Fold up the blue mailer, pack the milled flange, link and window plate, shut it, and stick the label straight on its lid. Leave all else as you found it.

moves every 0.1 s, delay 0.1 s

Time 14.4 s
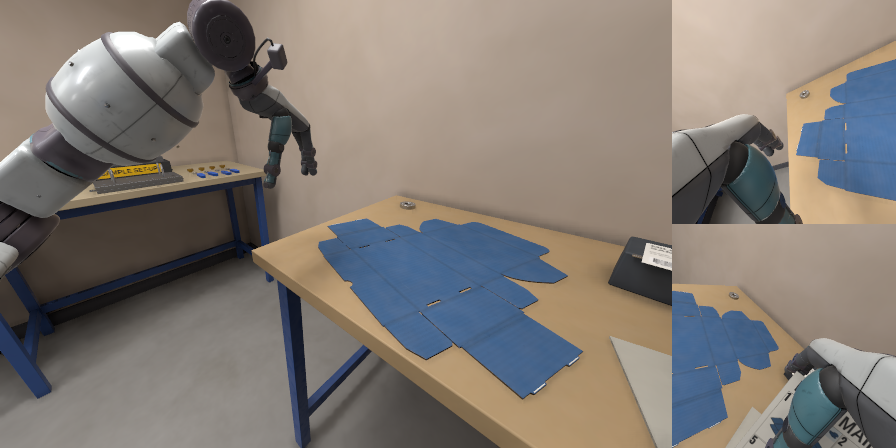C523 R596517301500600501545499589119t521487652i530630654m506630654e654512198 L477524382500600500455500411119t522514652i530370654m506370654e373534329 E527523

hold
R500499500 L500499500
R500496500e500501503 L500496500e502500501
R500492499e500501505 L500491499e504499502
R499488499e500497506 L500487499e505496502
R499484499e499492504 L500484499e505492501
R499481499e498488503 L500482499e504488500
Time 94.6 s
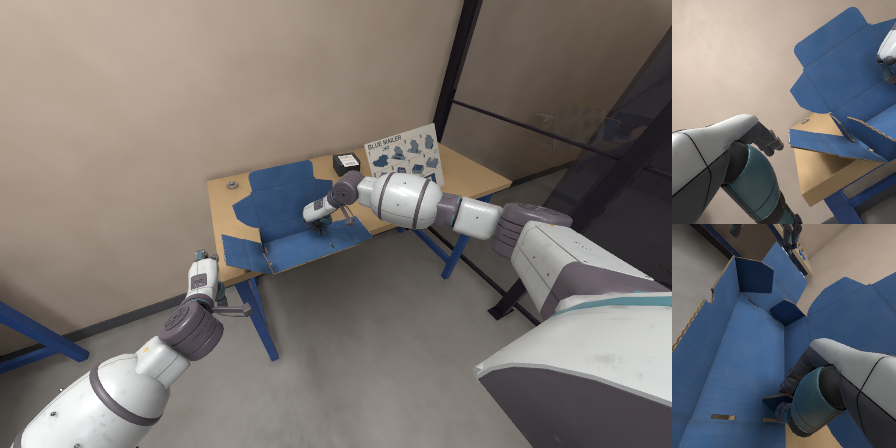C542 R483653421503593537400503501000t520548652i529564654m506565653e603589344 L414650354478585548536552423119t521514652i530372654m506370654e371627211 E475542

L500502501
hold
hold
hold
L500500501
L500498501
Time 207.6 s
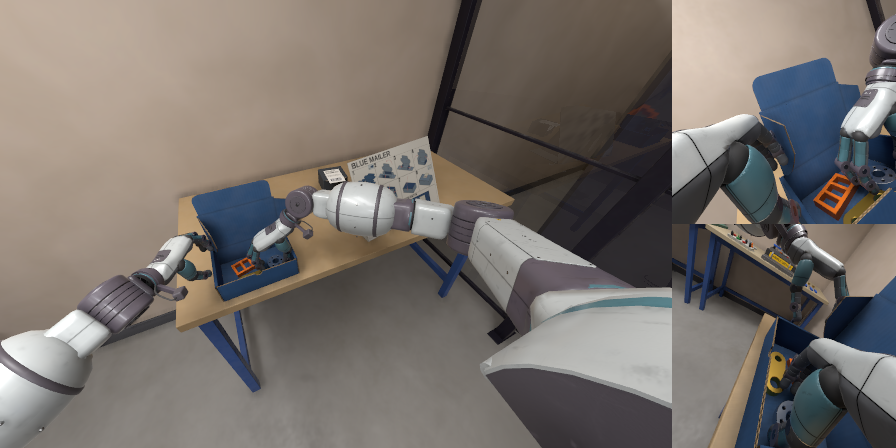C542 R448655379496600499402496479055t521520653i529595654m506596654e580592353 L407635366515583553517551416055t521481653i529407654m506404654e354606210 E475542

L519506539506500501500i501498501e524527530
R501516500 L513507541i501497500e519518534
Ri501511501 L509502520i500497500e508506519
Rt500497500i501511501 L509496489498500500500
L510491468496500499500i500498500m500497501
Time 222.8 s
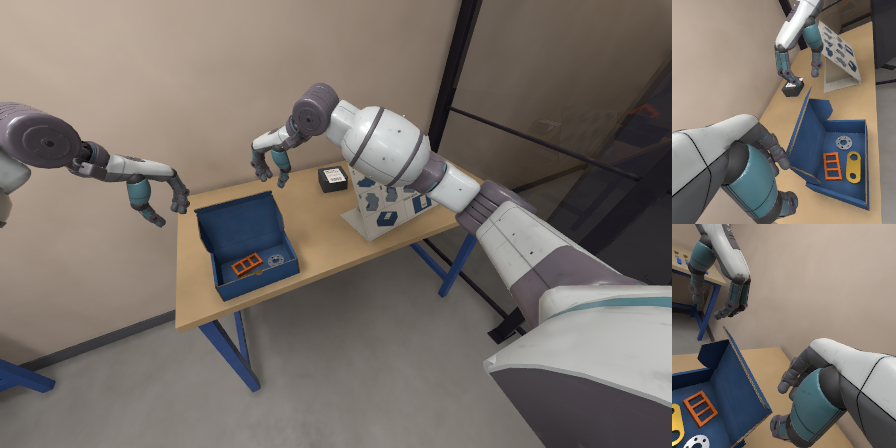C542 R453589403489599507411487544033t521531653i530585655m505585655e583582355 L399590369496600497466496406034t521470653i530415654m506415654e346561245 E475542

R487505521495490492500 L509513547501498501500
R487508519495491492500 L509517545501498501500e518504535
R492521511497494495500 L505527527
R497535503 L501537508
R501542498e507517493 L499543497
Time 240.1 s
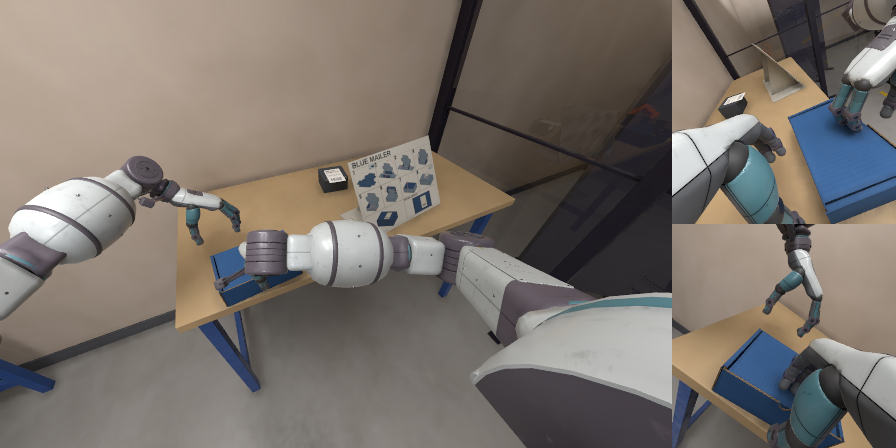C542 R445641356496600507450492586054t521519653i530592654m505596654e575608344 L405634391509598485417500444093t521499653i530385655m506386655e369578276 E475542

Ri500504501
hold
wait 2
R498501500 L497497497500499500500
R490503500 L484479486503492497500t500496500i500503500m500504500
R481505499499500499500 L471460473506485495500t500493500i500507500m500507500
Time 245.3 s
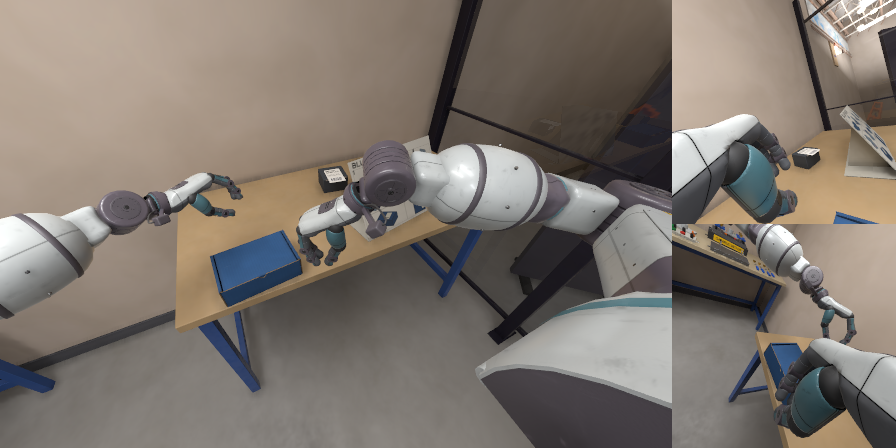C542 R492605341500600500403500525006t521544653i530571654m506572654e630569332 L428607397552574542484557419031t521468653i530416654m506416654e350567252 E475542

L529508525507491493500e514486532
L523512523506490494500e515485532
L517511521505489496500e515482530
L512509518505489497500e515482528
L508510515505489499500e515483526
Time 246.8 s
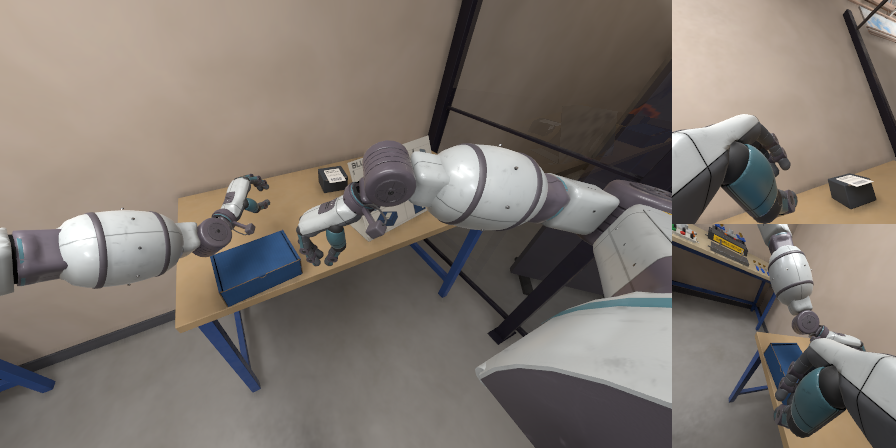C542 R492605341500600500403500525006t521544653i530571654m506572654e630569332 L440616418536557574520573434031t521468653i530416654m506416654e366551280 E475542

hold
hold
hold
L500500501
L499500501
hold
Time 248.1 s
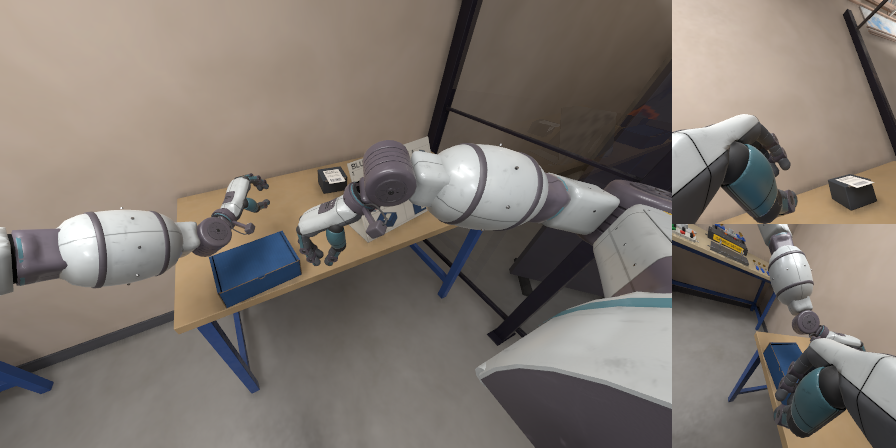C542 R493605341501600500403501525006t521544653i530571654m506572654e631569333 L440615418536557574520573435031t521468653i530416654m506416654e367551281 E475542

B507479500
B509475500
B510472500
B511469500
B512466501
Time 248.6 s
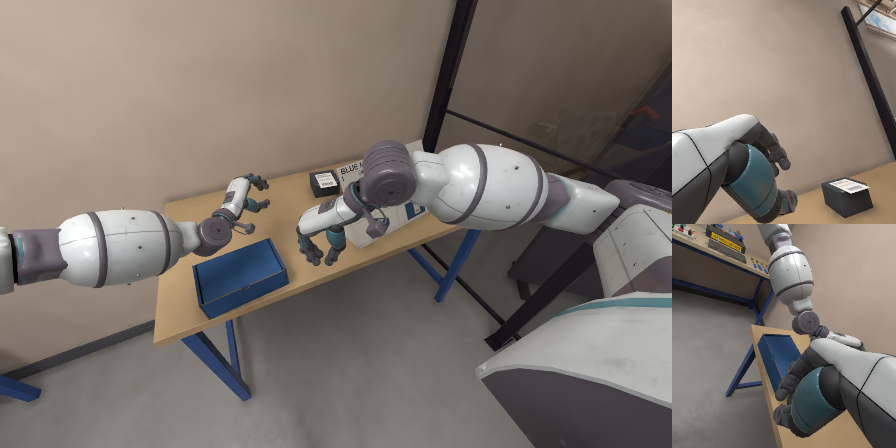C542 R492605341500600500403500525006t521544653i530571654m506572654e629569331 L440615418536557574520573434031t521468653i530416654m506416654e365551279 E475542

B513464501
B514463500
B514462500
B514462500
B513462500
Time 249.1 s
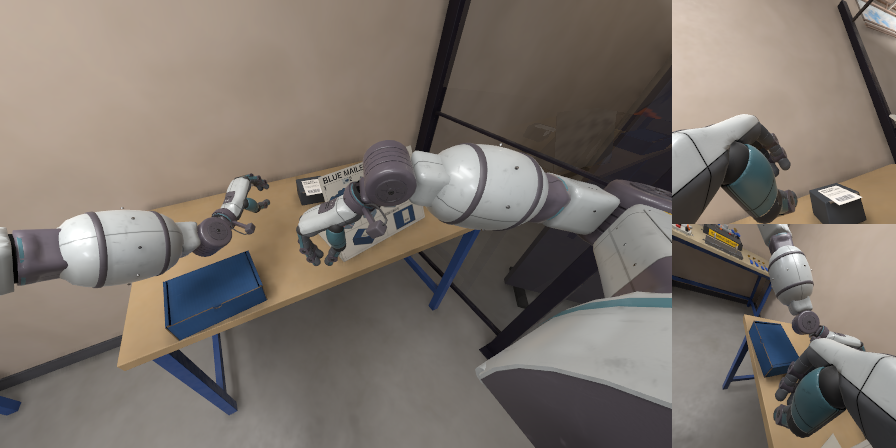C542 R492605341500600500403500525006t521544653i530571654m506572654e629569331 L440615418536557574520573434031t521468653i530416654m506416654e365551279 E475542

B513463500
B513465501
B512468501
B511470500
B509473500
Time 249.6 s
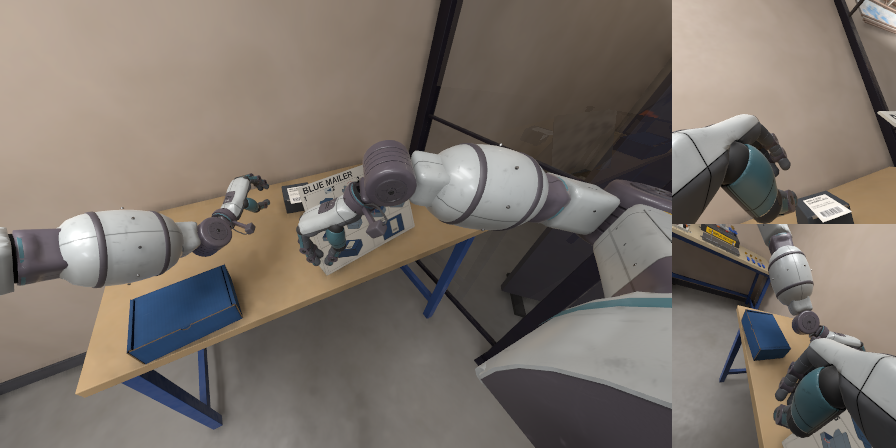C542 R492605341500600500403500525006t521544653i530571654m506572654e630569332 L440616418536557574520573434031t521468653i530416654m506416654e366551280 E475542

B508477500
B507481500
B506485500
B504489500
B502494500
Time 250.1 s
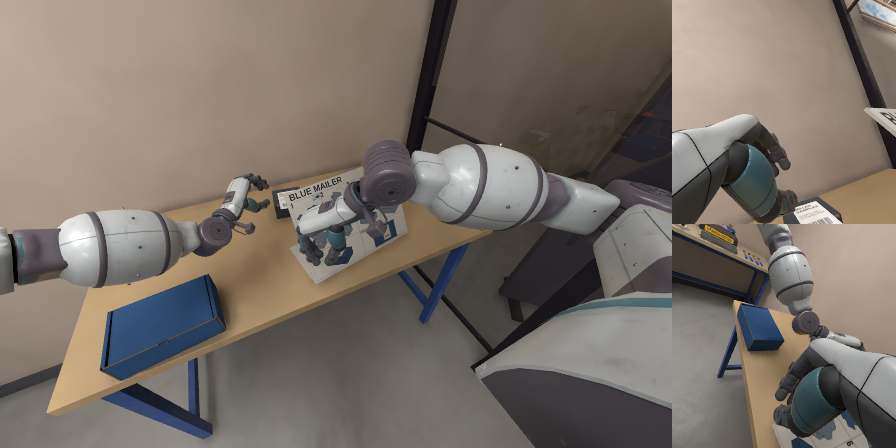C542 R492605341500600500403500525006t521544653i530571654m506572654e630569332 L440616418536557574520573434031t521468653i530416654m506416654e366551280 E475542

hold
hold
L502518506
L506537514
L509549518e522535517
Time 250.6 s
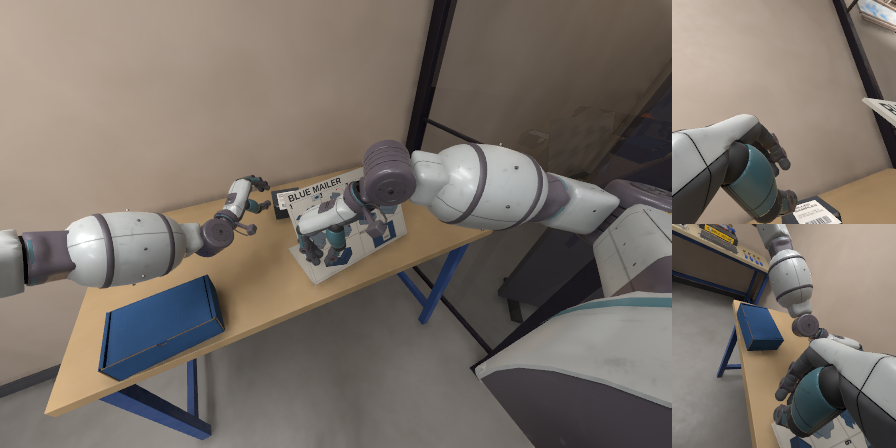C542 R492605341500600500403500525006t521544653i530571654m506572654e631569333 L441620421536557574520573434031t521468653i530416654m506416654e368553282 E475542

L508546519501499500500e524532517
L508544517e526533516
L507543513e525533513
L504525508
L501509503
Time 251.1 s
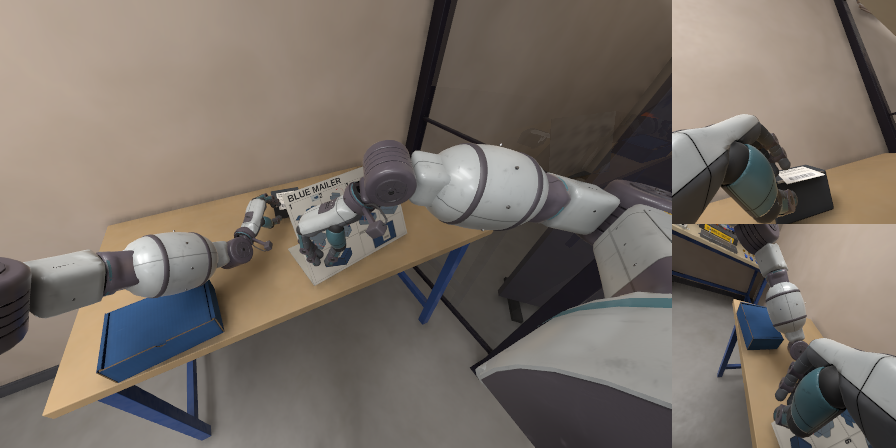C542 R492605341500600500403500525006t521544653i530571654m506572654e630569332 L445644429536556574520573435031t521468653i530416654m506416654e381572290 E475542

hold
hold
hold
hold
L504500508
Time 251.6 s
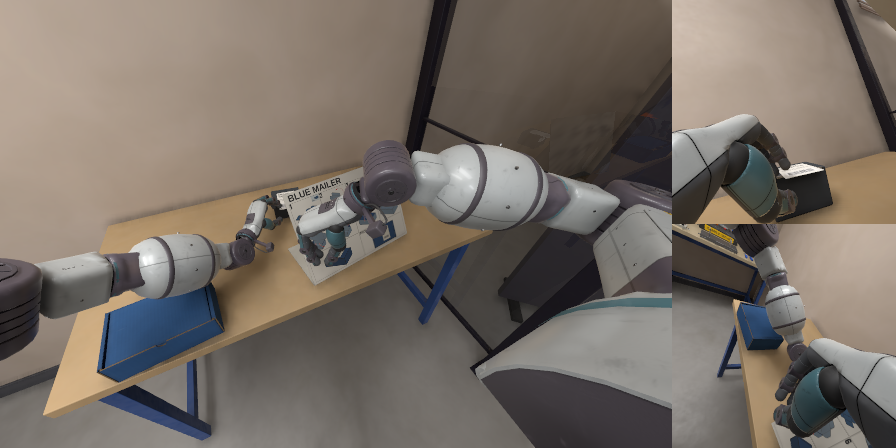C542 R492605341500600500403500525006t521544653i530571654m506572654e630569332 L445644429536556575520573435031t521468653i530416654m506416654e382573290 E475542

L508499515
L511499519
L511499519
L511499519e518501513
L510498517e518500512
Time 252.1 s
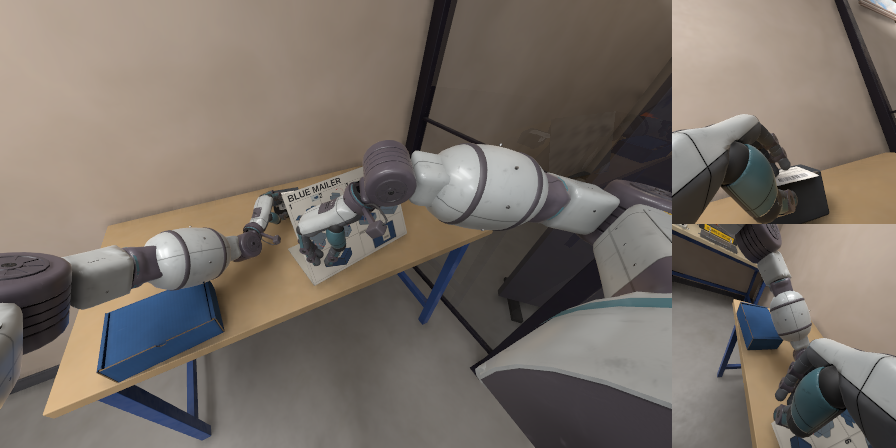C542 R492605341500600500403500525006t521544653i530571654m506572654e630569332 L450644438536556574520573435031t521468653i530416654m506416654e390574296 E475542

L506498511
hold
hold
Lt500498500m500501500
Lt500495500i500504500m500504500
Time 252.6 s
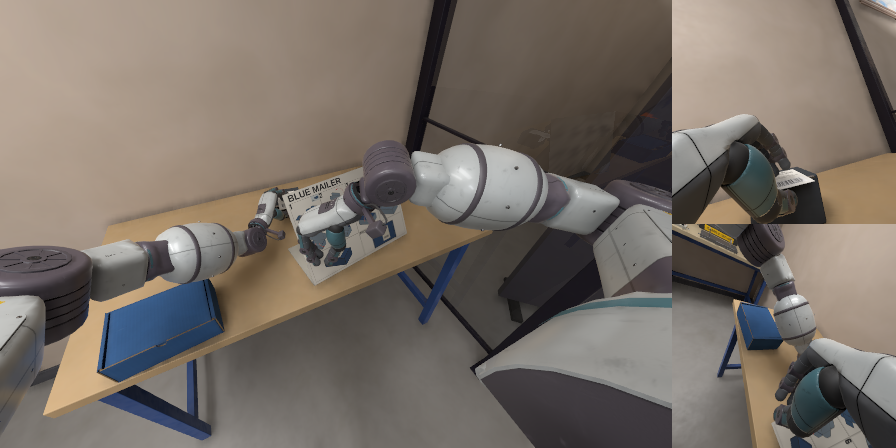C542 R492605341500600500403500525006t521544653i530571654m506572654e630569332 L451643441536556575520573435031t521468653i530416654m506416654e393575298 E475542

hold
Lt500496500i500504500m500504500
Lt500496500i500504500m500504500
Li500504500m500504500
Lt500496500i500504500m500504500
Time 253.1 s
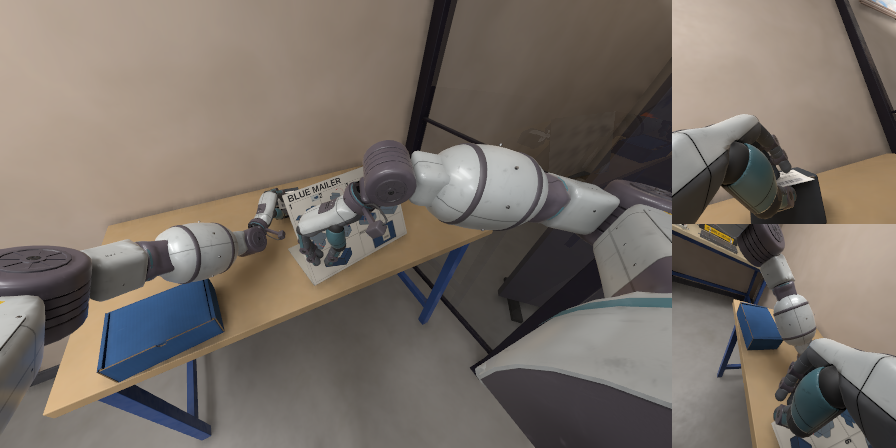C542 R492605341500600500403500525006t521544653i530571654m506572654e630569332 L451643441536556575520573435019t521461653i530422654m506422654e393575298 E475542

Lt500496500i500504500m500504500
Lt500496500i500504500m500499500
Lt500496500i500504500m500499500
L500501500t500496500i500504500
Lt500496500i500504500
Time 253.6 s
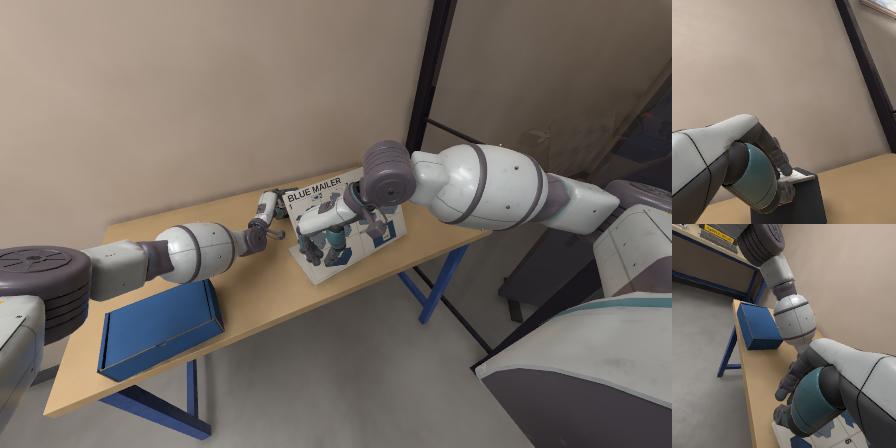C542 R492605341500600500403500525006t521544653i530571654m506572654e630569332 L451643441536556575520573435010t521456653i530428654m506423654e393575298 E475542

Lt500496500i500505500
Lt500496500i500505500
Lt500496500i500505500
Lt500498499i500501499m500501499
Lt500494498i499504498m500503499
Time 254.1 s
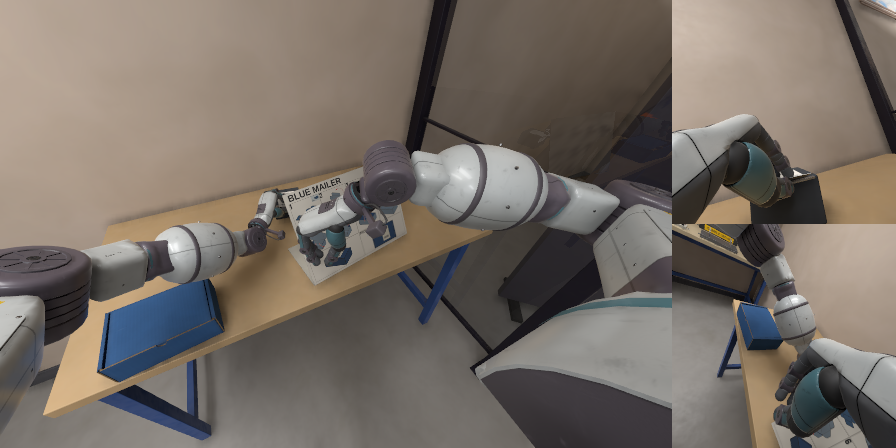C542 R492605341500600500403500525006t521544653i530571654m506572654e630569332 L451643441536556575520573435003t522451654i530433655m506423654e393575298 E475542

Lt501490496i499506497m500504499
Li499507497
Lt501491497i500508497m500504499
hold
hold
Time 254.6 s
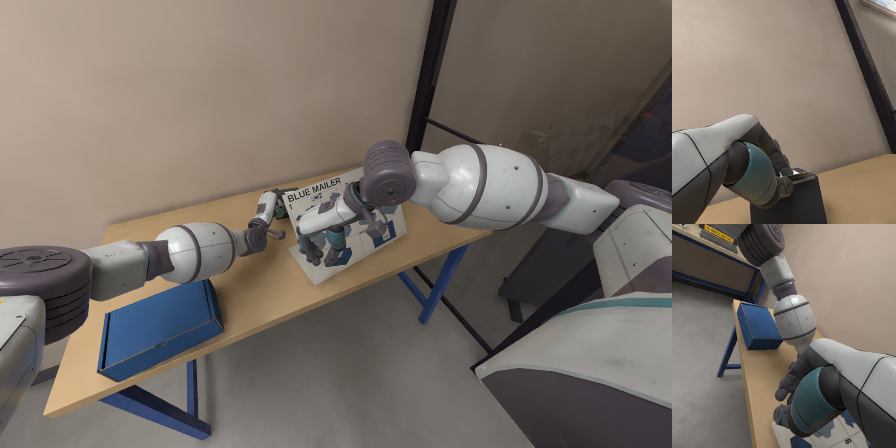C542 R492605341500600500403500525006t521544653i530571654m506572654e630569332 L451643441536556575520573435000t522449652i530433654m506425654e393575298 E475542

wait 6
L501489497e490501493
L500476496e483496490
L496466500e484485494
L490462507e489478499
L484462508t501497499i500505499m501500500e488476498
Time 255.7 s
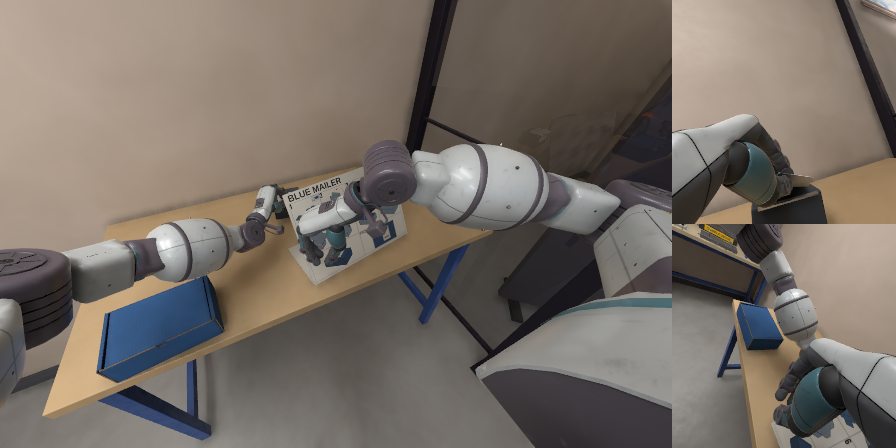C542 R492605341500600500403500525006t521544653i530571654m506572654e631569332 L451635441535556575521573435000t521448652i530434654m506427653e388572295 E475542

L478461506e483474494
L468464496e475475486
L461472485t502495499i499504498e469479478
L458477476500500500500e466482472
L461481471m499501500e465484469
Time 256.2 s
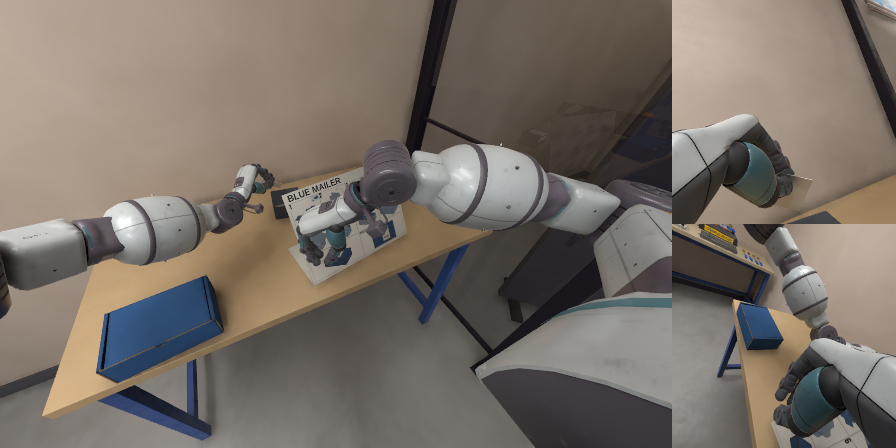C542 R492605341500600500403500525006t521544653i530571654m506572654e630569332 L435615439535556575520573435000t521449652i530435654m507426654e373557286 E475542

L467488464500499500500t502494498i500505498e465486466
L474494456500498500500t502493498i500506498e466487463
L479497449500497500500t503492497i500507497m500502499e467488460
L482498444500497499500e469490457
L483502441499497499500i499508497e471493456
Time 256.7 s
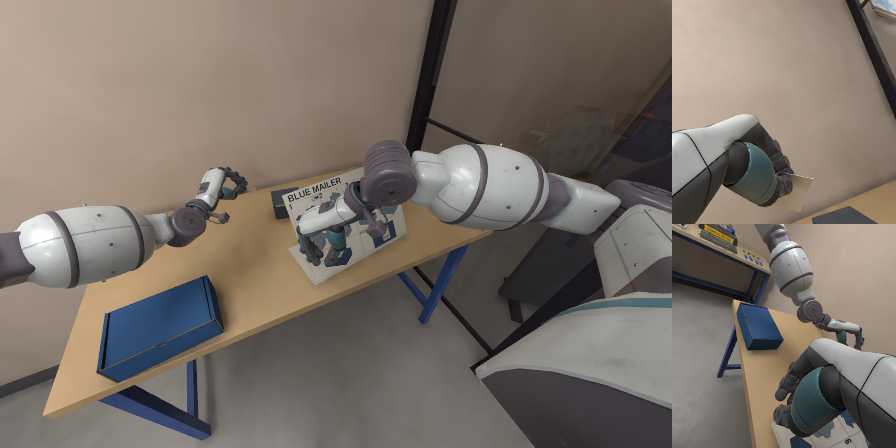C542 R492605341500600500403500525006t521544653i530571654m506572654e631569332 L420609419532556576522574436000t521448652i530434654m506427654e359551271 E475542

L483501442500497500500e473494454
L483503442500497500500e475496453
L484502442500498500500e477497451
L484502442500498500500e479498449
L483501442500497500500e482499447
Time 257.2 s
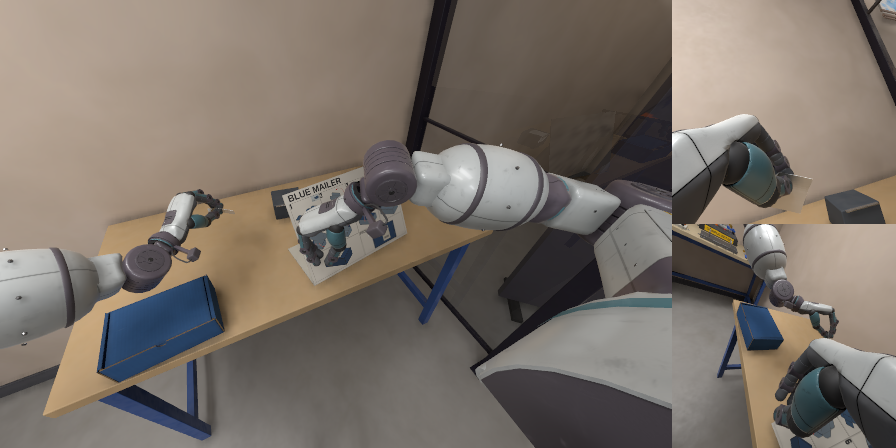C542 R492605341500600500403500525006t521544653i530571654m506572654e631569332 L411610388528556578527573438000t521448652i529435654m506427653e345548246 E475542

L483502442499497499500e485501446
L484502442499497499500e487500443
L484503441500497500500e489501442
L483501442500497500500e492501439
L483503442500497500500e496509432
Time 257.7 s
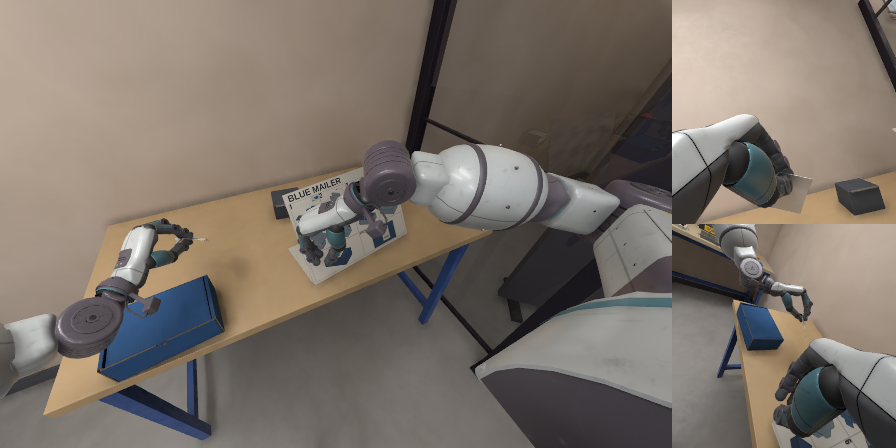C542 R492605341500600500403500525006t521544653i530571654m506572654e631569332 L401610354522556580531573440000t521448652i529435654m506427653e336548210 E475542

L483500442500497500500e500509428
L483502441500497500500e504504429
R496502500500499500500 L484502445500497499500
R476503503502495500500 L490500466
R455509505503491500500
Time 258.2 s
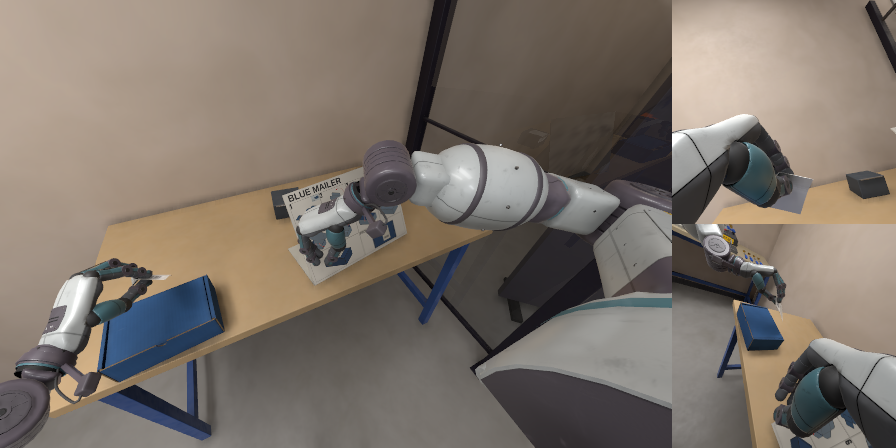C542 R492605341500600500403500525006t521544653i530571654m506572654e630569333 L392610327517556581535573442000t521448652i529435654m506427653e338550181 E475542

R442511508504489500500
R440511509504488500500 L498503504
R441510506504488500500 Lt503493498i500506498
R443508503505488501500e442515522 Lt503495499i500505499m500501500
R444509503505488502500e444512518
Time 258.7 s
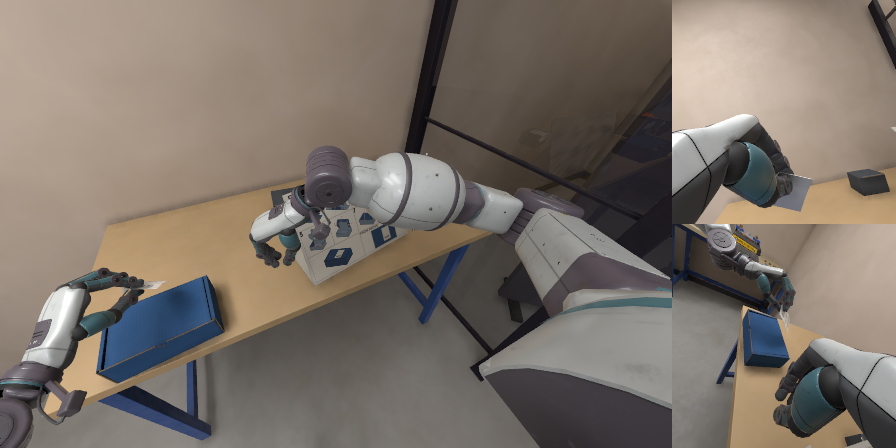C542 R464610344500600506400499505006t521544653i530571654m506572654e601583347 L392611324517557581535573441000t521448652i530435654m506427653e339550176 E475542

R443510505505488502500e445510515 Li500505498
R442511507504489501500
R442510507504489501500
R443510506504488501500
R443509505505488502500
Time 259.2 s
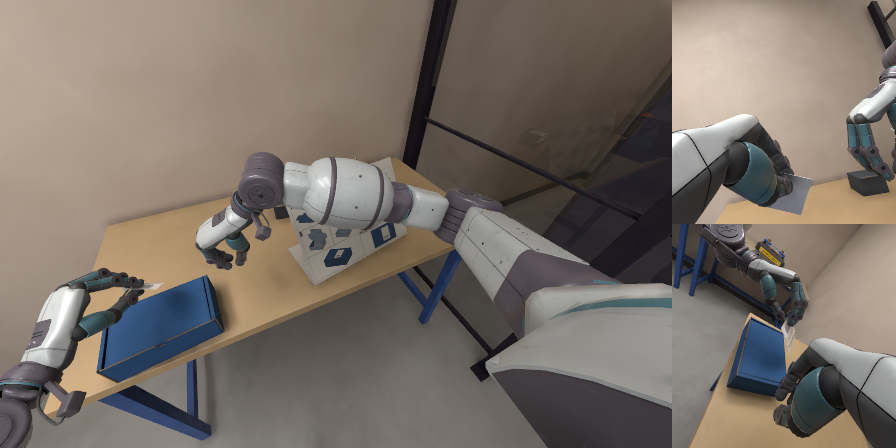C542 R430615347496599513402499482007t521544653i530571654m506572654e564588356 L392611323517557581535573441000t521449653i530435654m506427654e339550176 E475542

R444509505505488502500
R447510505505489501500
R466506504503493501500
R488502502
hold
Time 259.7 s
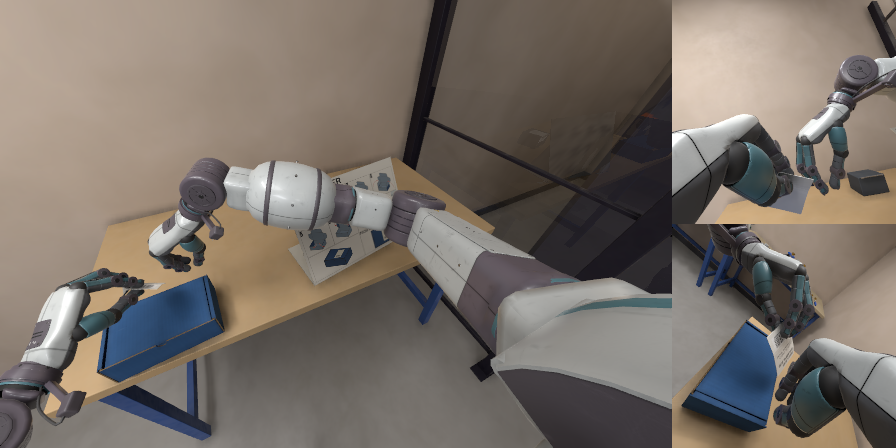C542 R406619349493598518406500465007t521544653i530571654m506572654e544589356 L392611324517556581535573441000t521449653i530435654m506427654e339550177 E475542

hold
hold
hold
R498501501 L498501500
R498501501 L498501500
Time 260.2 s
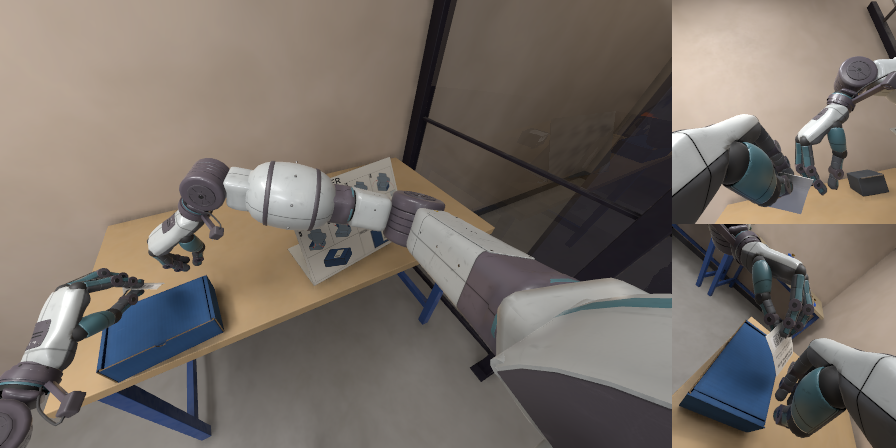C542 R406619350492598519406499465007t521544653i530571654m506572654e544589356 L392611324517556581535573441000t521449653i530435654m506427654e339550177 E475542

hold
hold
R498500500 L501505501501496496500
R495501499500501500500 L500511502501493491500
R493502498 L501515503501492489500
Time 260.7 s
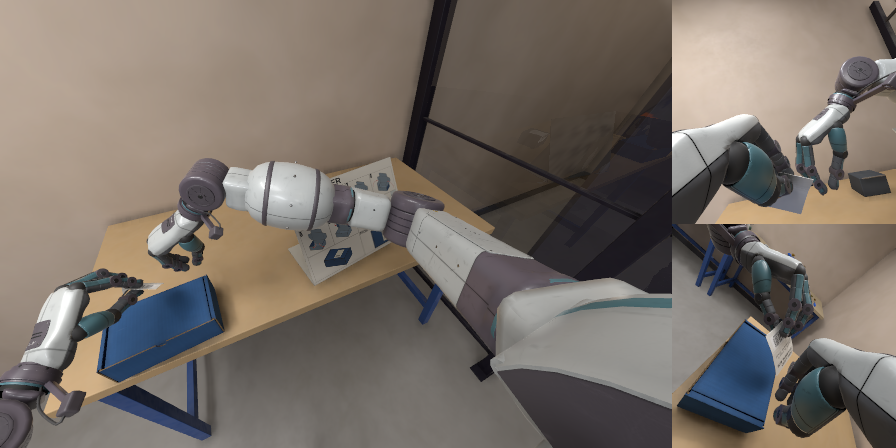C542 R405619350492598519406499465007t521544653i530571654m506572654e542589356 L391612324517555582540572443000t521449653i530435654m506427654e338552180 E475542

R493502498 L500514504501491488500t503493498i499506498
R494502499 L501513503501491488500t503492497i499507497
R495502498 L501512502501491489500t503491497m500502499
R494501497 L502512502501491489500i500508497e499508523
R494501498500501500500 L502512503501492490500
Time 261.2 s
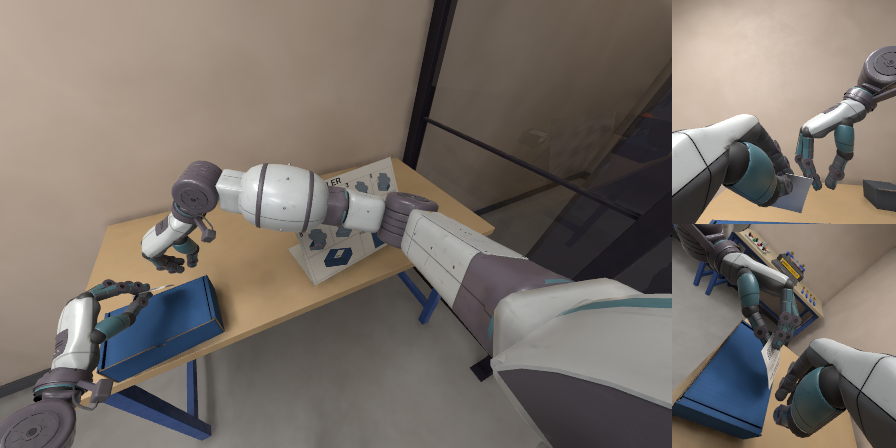C542 R402621349492598519406499466007t521544653i530571654m506572654e539590355 L391619325515550585563562453000t521448652i530434654m506428653e337556190 E475542

R496501499 L500508503501495494500
L500504501t503493498i499506498m500501500
Lt503495499i499505498
hold
hold
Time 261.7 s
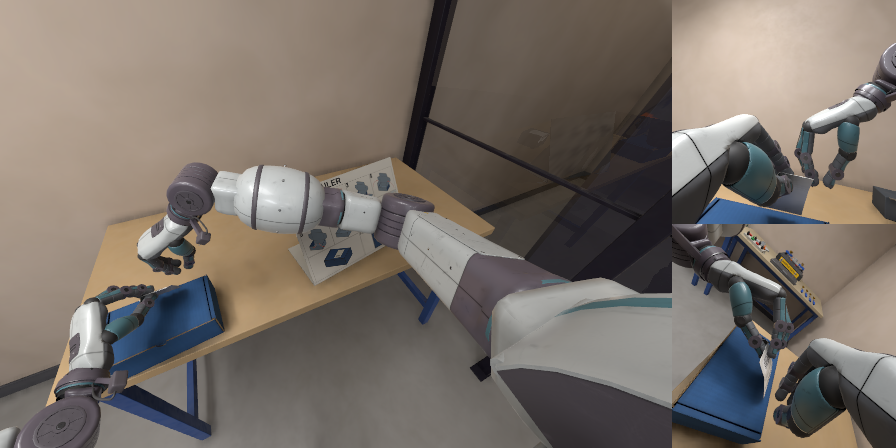C542 R401621348493598519406499466007t521544653i530571654m506572654e538590355 L392622326514548587570557457000t521449653i530434654m505428653e337558194 E475542

hold
R500500501
R501500501 L501500501
hold
L501499500
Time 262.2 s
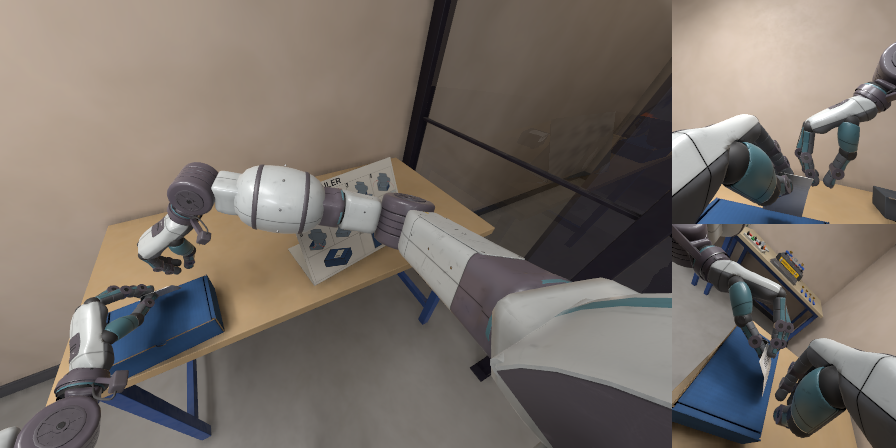C542 R401621349493598519406499466007t521544653i530571654m506572654e539590355 L392622326514548587570557457000t521449653i530434654m505428654e337558194 E475542

hold
hold
R497501498 L499507502499499501500
R495501496 L498513503499497502500
R495502495 L501517498500498502500
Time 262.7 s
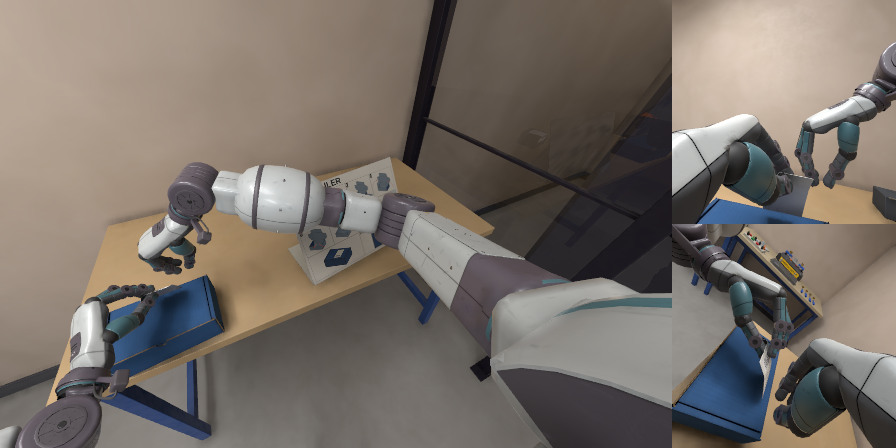C542 R400621348493598519406499466007t521544653i530571654m506572654e538590355 L392623327513548587570557458000t521449653i530434654m505428654e337559195 E475542

R495501495 L505517491501499502500
R494501494 L508517486502500501500
R494501494 L508517485504500501500
R495501494 L507521488504500502500
R493503495 L505522492504500503500e504521504
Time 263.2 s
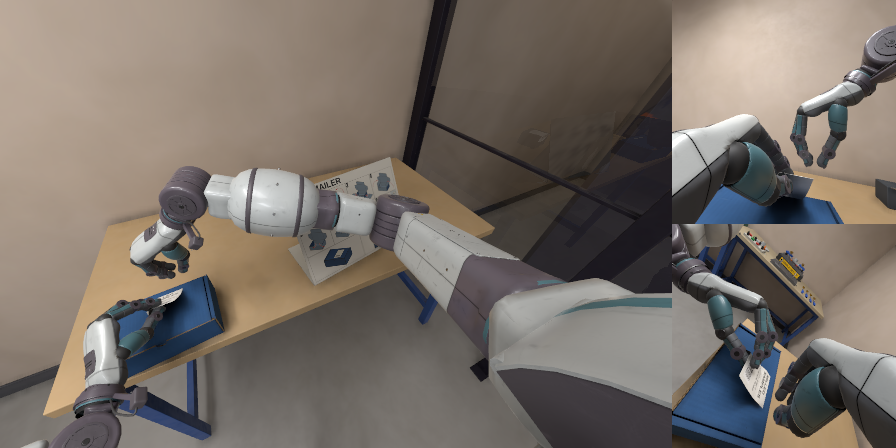C542 R397622346493598519406499466007t521544653i530571654m506572654e535591355 L394631322510546588569561461000t521449653i530434654m505428654e338564198 E475542

R486512491e488504497 L503514496503500502500e503515500
R478522486e482508493
R478525485
R484527489
R492525493
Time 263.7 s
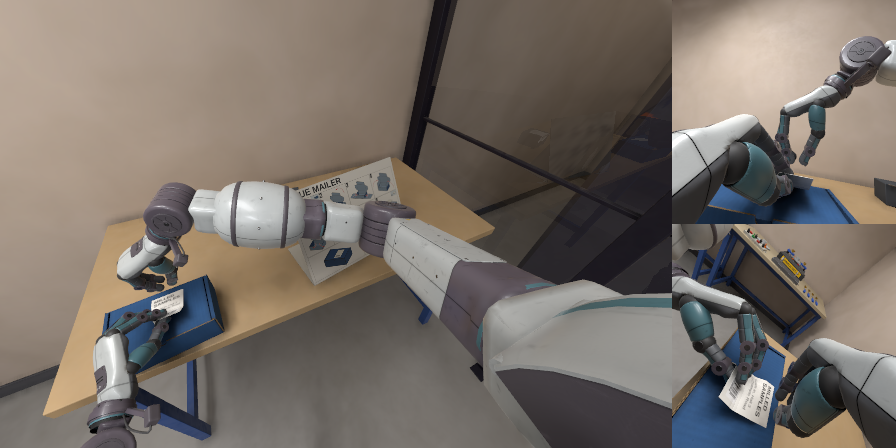C542 R389631339493598518406500466007t521544653i530571654m506572654e527595351 L396637320509543590567564463000t521449653i530434654m505428654e339570199 E475542

R499523497
R501519499
R501515500
hold
R501510501t500502500 Lt503493498i500506498
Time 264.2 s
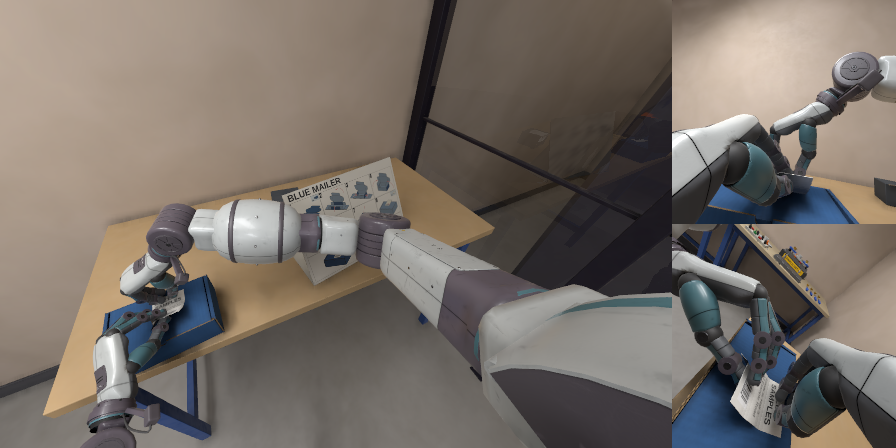C542 R387639338492598518406498466006t521544653i530569654m506572654e526599349 L395637320509543590567564463000t521449653i530434654m505428654e339570199 E475542

Rt501506499i500499500m500499500 Lt503492497i500507497
Lt503490497i500508497
Lm500502499
hold
R502510502501500499500t500501499 Lt503491497
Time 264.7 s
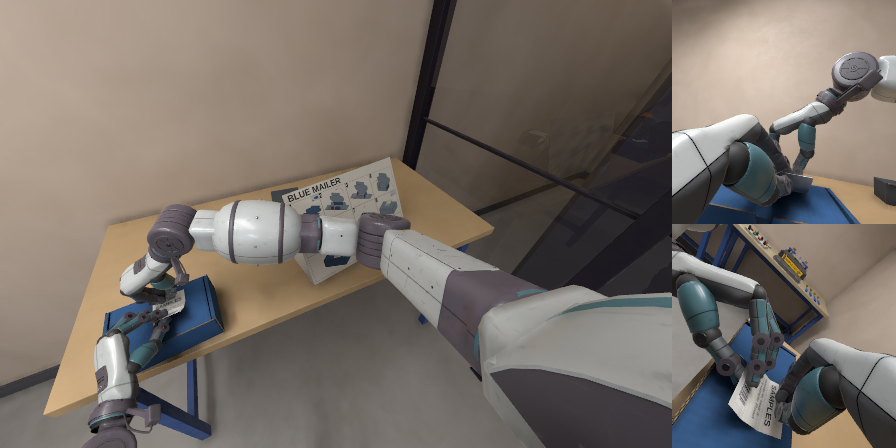C542 R387639338492598518406498466001t522548652i530568653m506571654e527599349 L396638320509543590567564463000t521448653i530434654m505428654e339570199 E475542

Rt500499500i500502501
Rt500498500m500501500 Lt503493498i499506498m500501499
Rt500496501i500504501 L498499501t501498499i500502499m500500499
Rt500495501i501505502 L497498502t500501500i500499500m500499500
Rt500495501 L497498502
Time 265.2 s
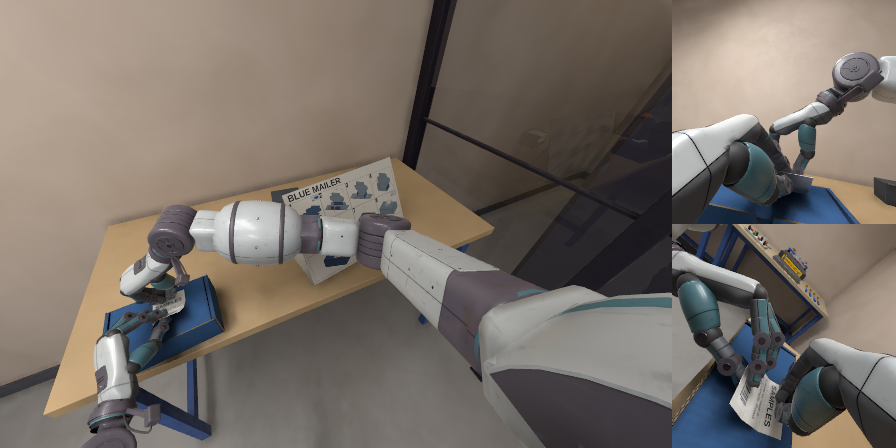C542 R387639338491598518406498466001t521548652i529568653m506571654e527599349 L396637320509543590567564463000t521449653i530434654m505427653e339570199 E475542

Rt500495502i501506503 Lt500501500i500499500m500499501
Rt500496502 Li500499500m500498500
R499501501500500500500i500507503 L499501501t500503500i500497500m500496500
Rt500496501 Lt499510500i500492500m500493500
Ri501507502 Lt499516500i500489500m500490501
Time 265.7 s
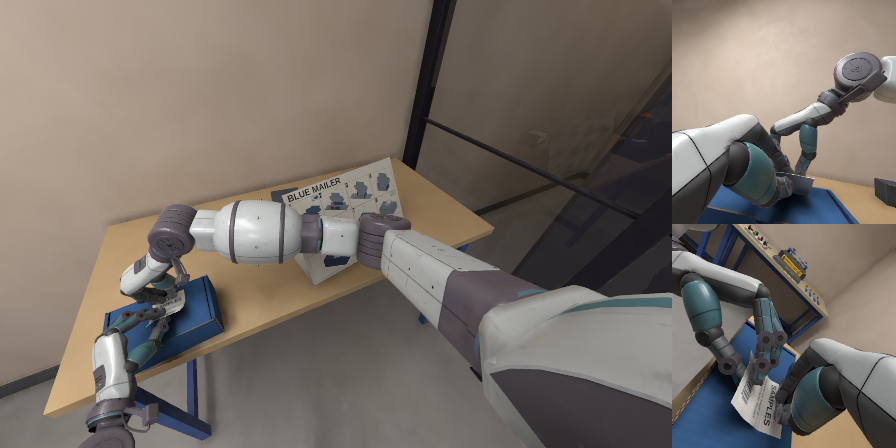C542 R387638338491598518406497467007t521544654i530569655m506572654e527599349 L395637320509543590567564463004t522452653i530431654m505424654e339570198 E475542

Ri501507502 Lt500516500m500493501
Rt500502499 Lt501512499m500497500
Rt500503499 Lm500501500
Ri500505501 Lt503504500m500502500
Lt503502501m500503500
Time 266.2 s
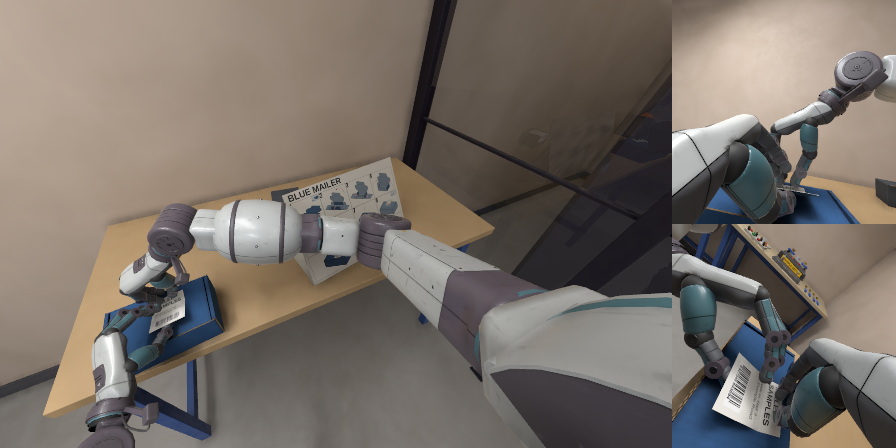C542 R387638338491598518406497466008t521543653i530572655m506572654e527599349 L395637320508543590567564463029t519468652i530421654m505416654e339570199 E475542

Ri499504500 Lt503500501m500503500
Ri499503500 Lt503498501
Lt503497501
R501507500501500499500i500502501 L499499501t503497501
R503511500501500498500i500501501 L497497503
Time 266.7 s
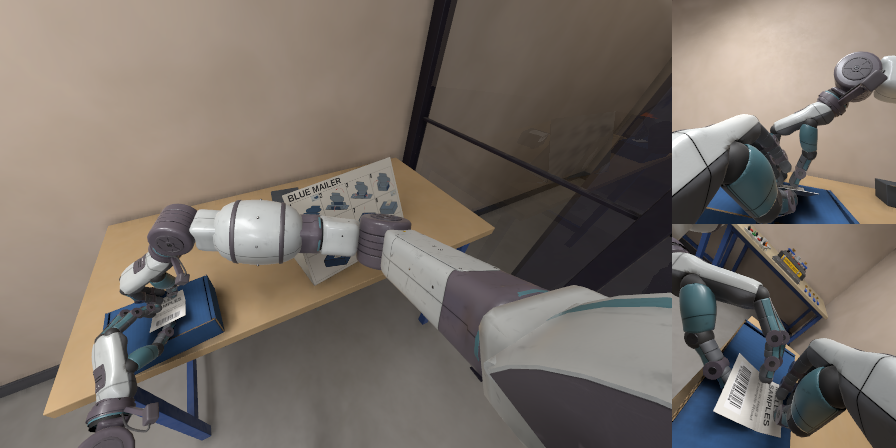C542 R387638338491598518406497466008t521544653i529574655m506572654e527599349 L395637320508543590567564463026t522467653i530421654m505420654e339570199 E475542

L497497503t501498500
R503512500i501500500 L497499503t500498500
L496499503t499498500
Ri501499500 L496498502t498498500
Ri501498500 L498499500
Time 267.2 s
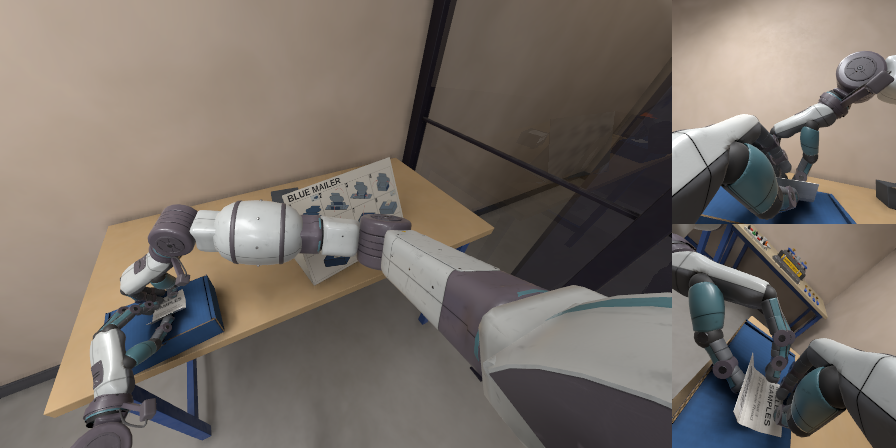C542 R387639338491598519406497467008t521544653i529574655m506572654e527600349 L394636322509543590567564463024t524464654i530421654m505420654e339569198 E475542

L500499498t497498499
Ri502497500 L501500497
L501500497t497498499
Ri502497500 L501500497
L500499497
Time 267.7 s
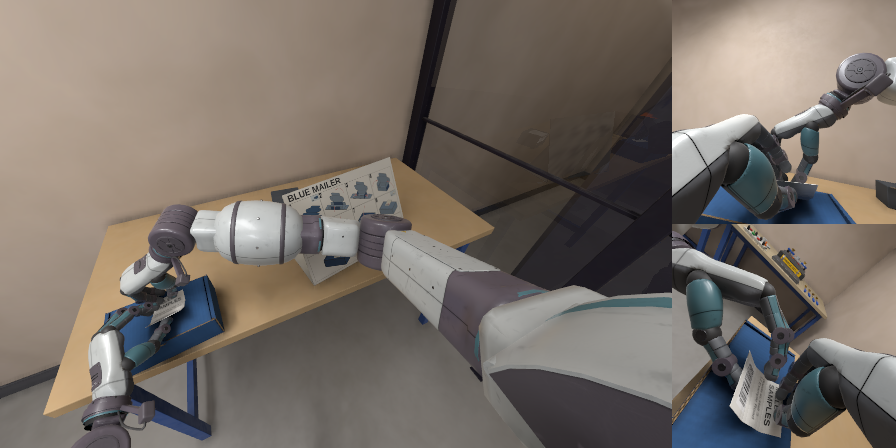C542 R387638338491598519406497467007t521544653i530572655m506572654e527600349 L394635320509543590567564463022t521463653i530421654m505420654e339569197 E475542

Ri500497499 L500499497
hold
R502512501
Rt500501500 Lt501499499
L500499499
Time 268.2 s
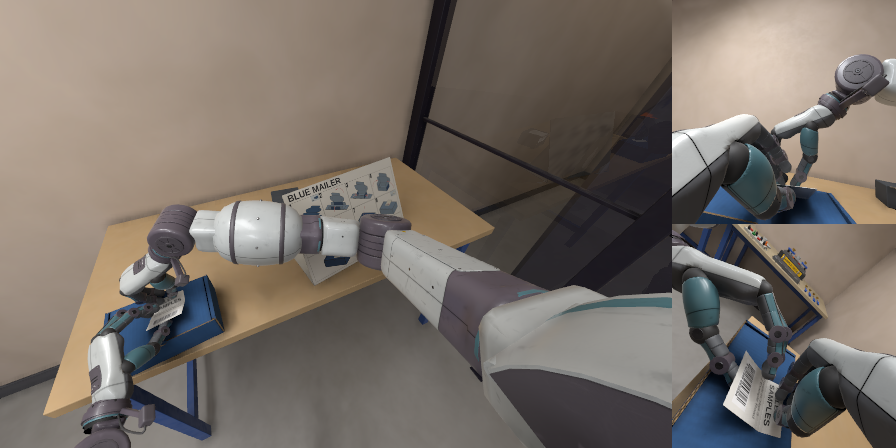C542 R387638338491598519406498467007t521544653i530572655m506572654e527599349 L395635319508543590567564463022t520463653i530421654m505420654e339569197 E475542

Lt502499499
L500500498t502499500
hold
Lt503499500
Rt501502500 L500499499
hold
